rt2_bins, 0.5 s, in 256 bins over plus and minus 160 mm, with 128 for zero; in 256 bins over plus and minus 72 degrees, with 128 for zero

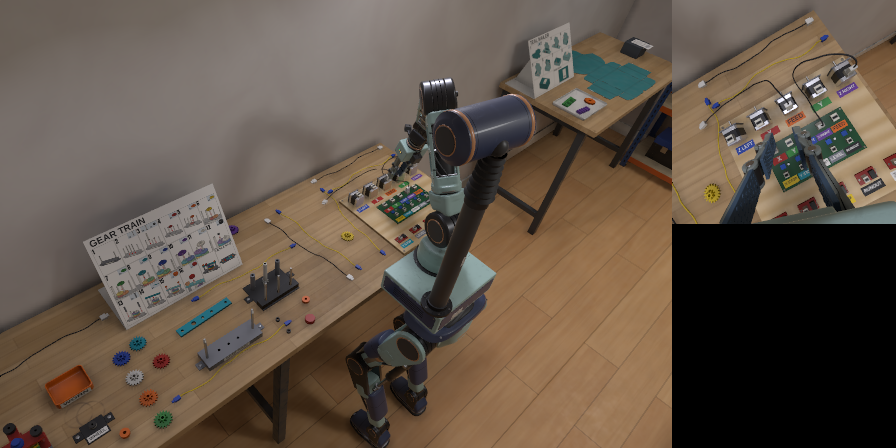R 445 -268 154, 31 -5 -95, -24 -97 -2, 32. Base. Camera -468 1003 1384, 48 -52 -71, -66 -75 9

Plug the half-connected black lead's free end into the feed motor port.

0 162 169 129 139 167 87 196 128 128 128
